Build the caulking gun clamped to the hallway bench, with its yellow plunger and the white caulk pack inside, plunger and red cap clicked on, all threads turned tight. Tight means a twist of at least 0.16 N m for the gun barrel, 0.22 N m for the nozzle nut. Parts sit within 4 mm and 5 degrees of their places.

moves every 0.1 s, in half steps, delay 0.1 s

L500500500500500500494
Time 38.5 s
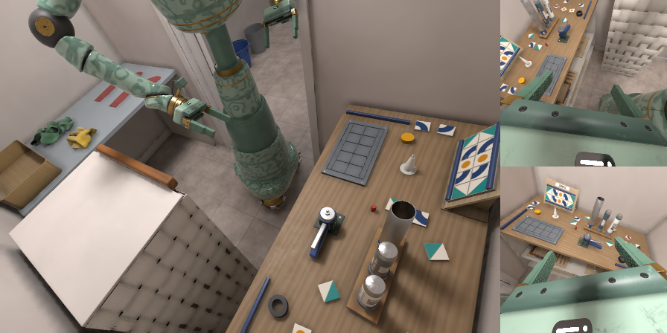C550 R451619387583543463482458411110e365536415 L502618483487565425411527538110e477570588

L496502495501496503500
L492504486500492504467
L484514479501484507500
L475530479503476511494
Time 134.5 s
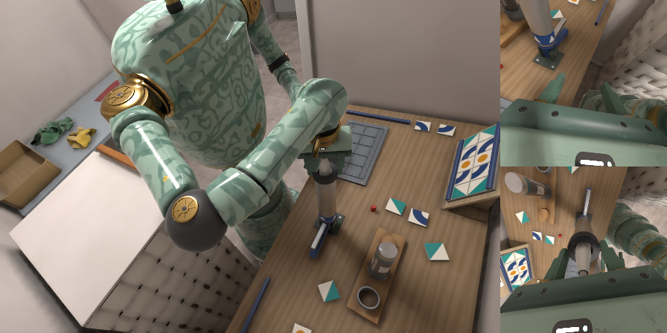C550 R515630339500600500403500523058e463577290 L498677379475566429405500533068e495641489

R497504501500612500500
R497504501500606500500
R497504501500582500500
R497504501500554500500
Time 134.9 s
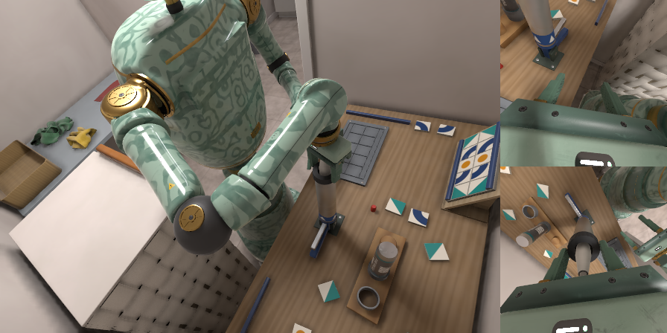C550 R515630340500600500446500584058e462583291 L498677379475566429405500533068e495641489

R497504501500528500500
hold
hold
R497504501500504500514
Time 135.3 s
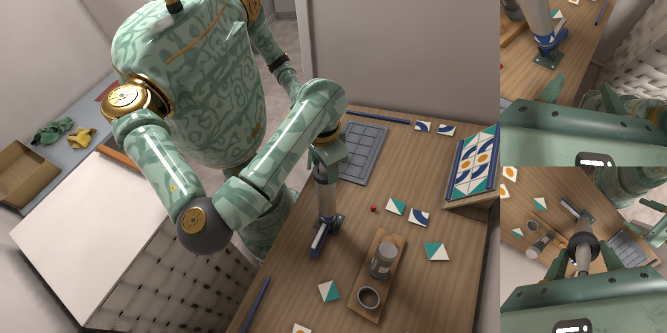C550 R515630340500600500461500592058e462585291 L498677379475566429405500533068e495641489

hold
R499502502500490500500
R499500502500468500500
R500498500500436500500
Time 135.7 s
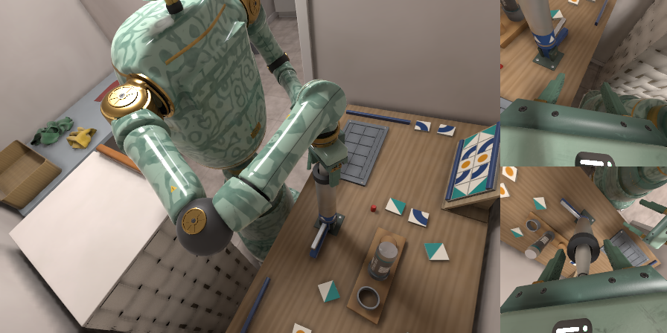C550 R515630340500600500457500590072e462585291 L498677379475566429405500533068e495641489

R500498500498412499500
R500498500500400500500
R500500500500394500500
R500500500500394500500
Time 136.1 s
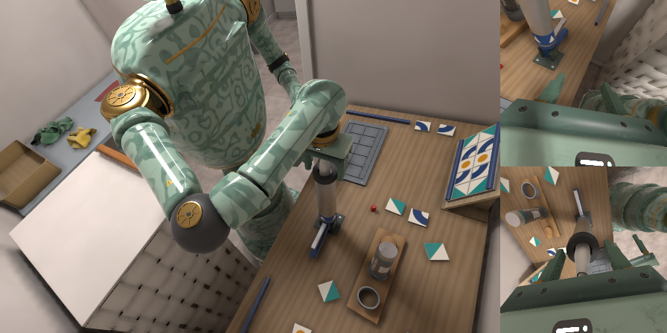C550 R515630340500600500412500547072e463581291 L498677379475566429405500533068e495641489

R500498500500394500500
R500498500500394500500
R498498499500394500500
R498500499500394500500
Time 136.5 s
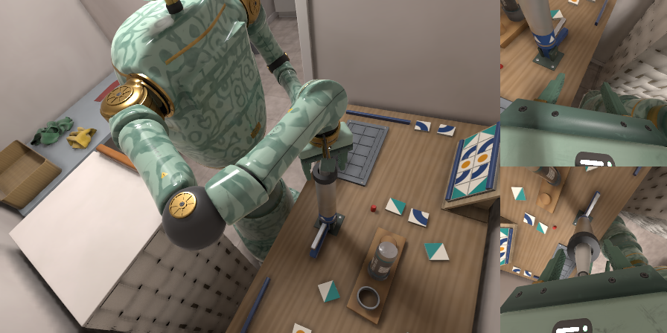C550 R515631340500600500404500472072e463575290 L498677379475566429405500533068e495641489

R500500500500394500500
R500500500500394500500
R500498500500394500500
R499498502500394500500
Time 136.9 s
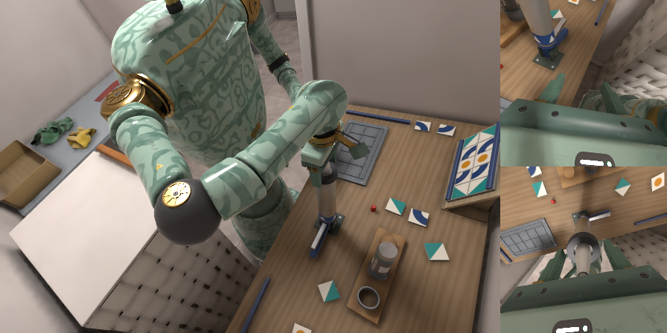C550 R515631339500600500452500412072e463569290 L498677379475566429405500533068e495641489

R499498502500394500500
R500500500500394500500
R500500500500392500500
R500498500500394500500
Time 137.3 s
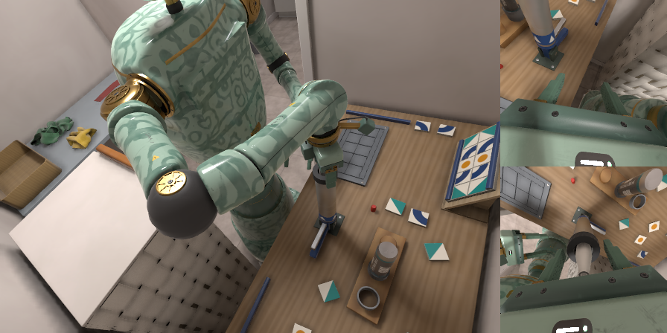C550 R515631340500600500527500404072e463565290 L498677379475566429405500533068e495641489

R500498500500394500500
R500500500499394502500
R500500500499392502500
R500500500500394500500
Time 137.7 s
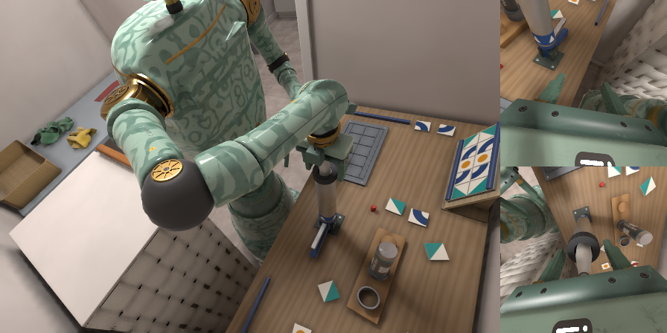C550 R515631339500600500587500450072e464560291 L498677379475566429405500533068e495641489

R498498499500394500500
R499498502500394500500
R499498502500394500500
R500500500499394502500
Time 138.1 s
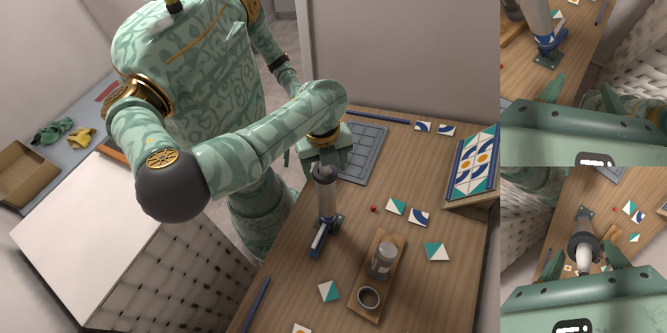C550 R515631340500600500596500526072e464556292 L498677379475566429405500533068e495641489

R500500500499394502500
R500500500500394500500
R500498500500394500500
R498498499500396500500
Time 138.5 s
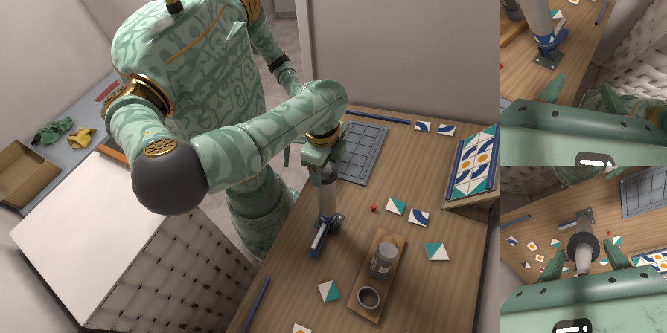C550 R515631340500600500551500586072e465553293 L498677379475566429405500533068e495641489

R500500500499402502500
R500500500499422502500
R500498500500448500475
hold
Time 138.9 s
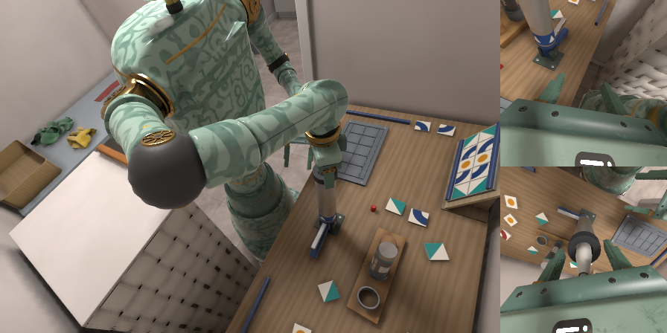C550 R515631339500600500490500600072e465551294 L498677379475566429405500533068e495641489

R499500502500498500500
hold
hold
hold
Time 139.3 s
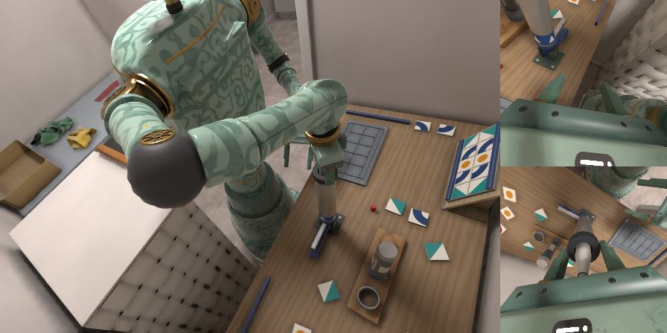C550 R515631340500600500486500599059e465551294 L498677379475566429405500533068e495641489

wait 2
R498500499500516500500
R498500499500536500500
R498500499500564500500
R498500499500588500500
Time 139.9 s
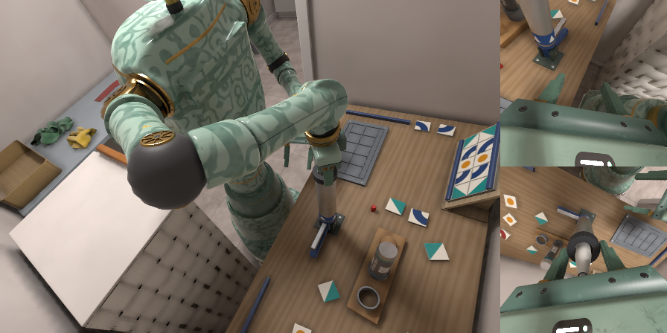C550 R515631340500600500498500600059e465551294 L498677379475566429405500533068e495641489

R498500499500600500500
R500500500500604500500
R500500500500606500500
R500500500501606498500
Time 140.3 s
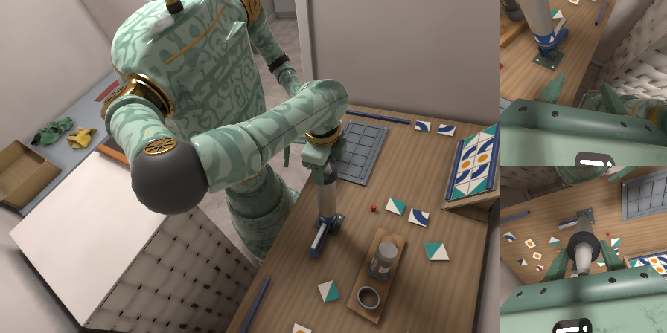C550 R515631339500600500562501578059e465553293 L498677379475566429405500533068e495641489

R500500500501604498500
R500500500501606498500
R500500500501606498500
R500500500499606497500
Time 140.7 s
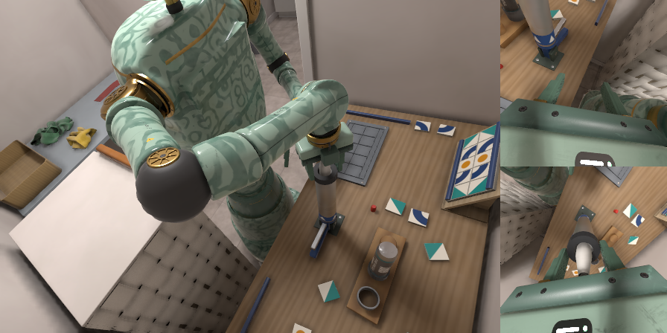C550 R515631339499600500599501513059e464557292 L498677379475566429405500533068e495641489

R500500500499606497500
R500500500499606497500
R500502500499606497500
R500502500499608497500
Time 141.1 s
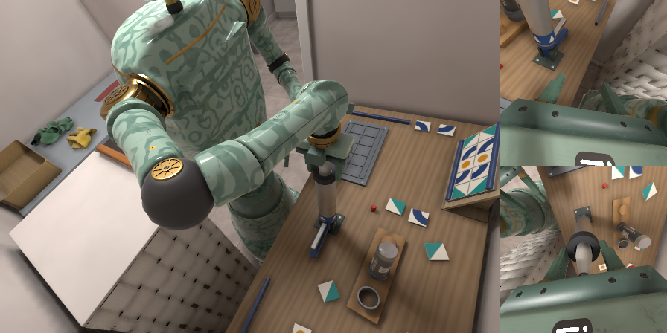C550 R515631339499600500580501440059e464560291 L498677379475566429405500533068e495641489

R500502500498606499500
R500502500498606499500
R500502500498606499500
R500502500498606499500
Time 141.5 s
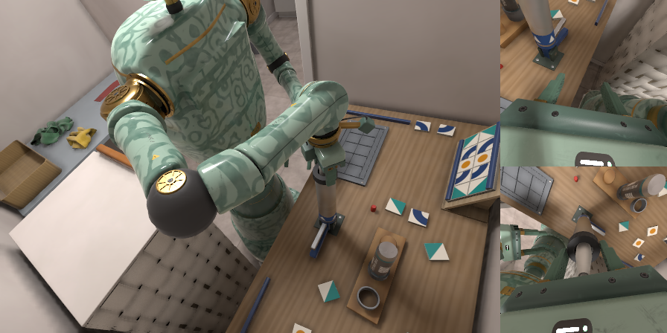C550 R515631340499600501515501401059e463565291 L498677379475566429405500533068e495641489

R501502498498604499500
R501502498498606499500
R501502498497606501500
R501502498497606501500
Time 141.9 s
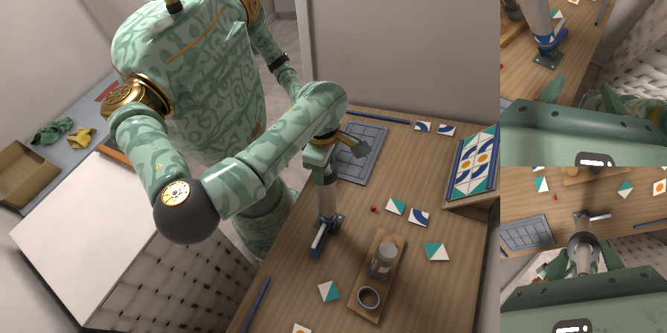C550 R515631340500600501441501419059e463570290 L498677379475566429405500533068e495641489

R499502497497606501500
R499502497497606501500
R498502499499606502500
R498502499499604502500
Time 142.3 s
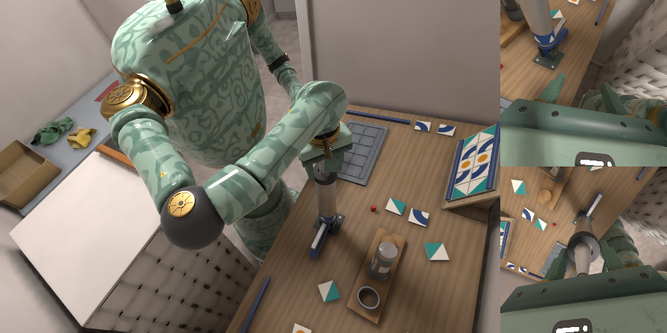C550 R515631340501600500401501483059e463575290 L498677380475566429405500533068e495641489

R498502499499604502500
R498502499500604500500
R498502499500606500500
R498502499500598500500
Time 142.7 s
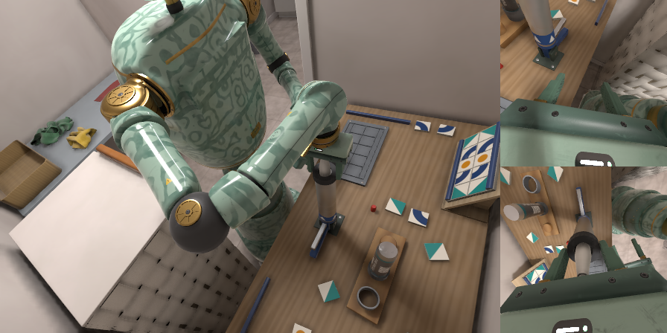C550 R516631340501600500417501556059e462580291 L498677379475566429405500533068e495641489

R498502499500576500500
R498502499500550500500
R497502498500526500500
hold
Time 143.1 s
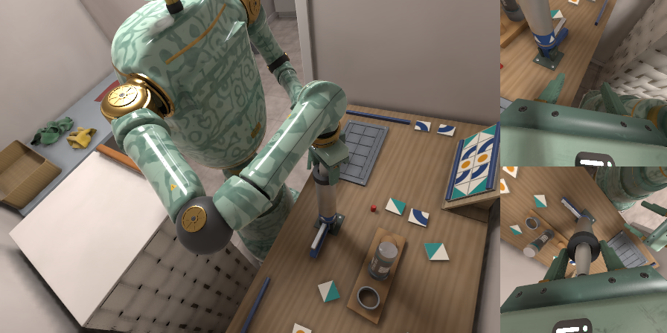C550 R516631340500600499460501592059e462585291 L498677379475566429405500533068e495641489

hold
R498502499500502500514
hold
R497500501500486500500
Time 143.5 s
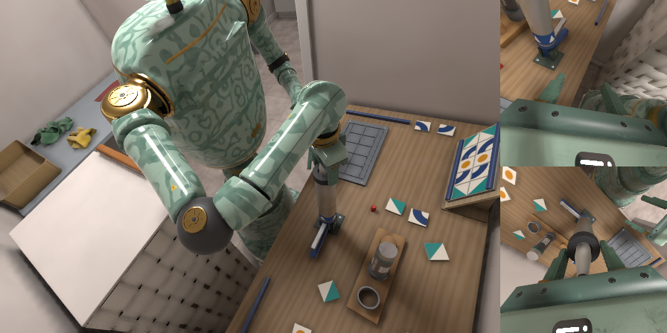C550 R516631339500600499465501594072e462585291 L498677379475566429405500533068e495641489

R499500502500466500500
R499498502500436500500
R500498500500410500500
R500498500500398500500
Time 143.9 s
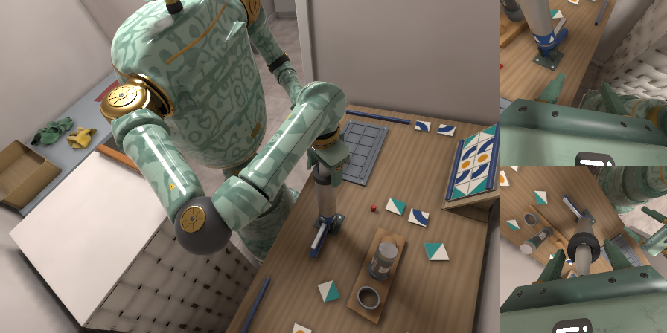C550 R515631339500600500444501583073e462583291 L498677379475566429405500533068e495641489

R500498500499396502500
R500498500499394502500
R500500500500394500500
R500500500502394501500
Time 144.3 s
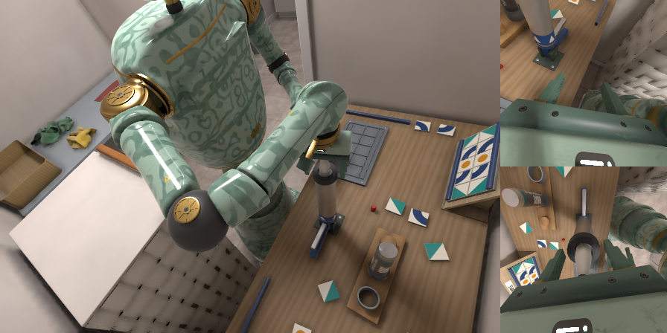C550 R515631339500600499402500521073e463577290 L498677379475566429405500533068e495641489

R500498500500392500500
R500498500500394500500
R499498502500394500500
R499498502500392500500
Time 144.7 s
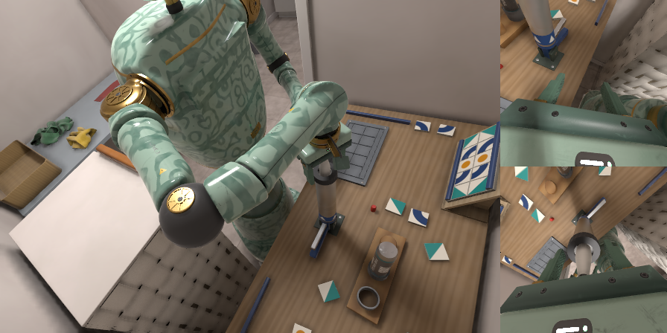C550 R515631339500600499416500446073e463572290 L498677379475566429405500533068e495641489

R500498500500394500500
R500498500500394500500
R500498500500392500500
R500498500500394500500
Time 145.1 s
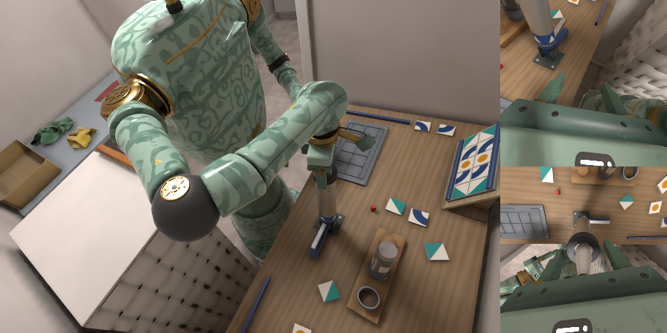C550 R515631339500600499479500402073e463566290 L498677379475566429405500533068e495641489

R500498500500394500500
R499500502499394502500
R499498502499394502500
R500498500500392500500
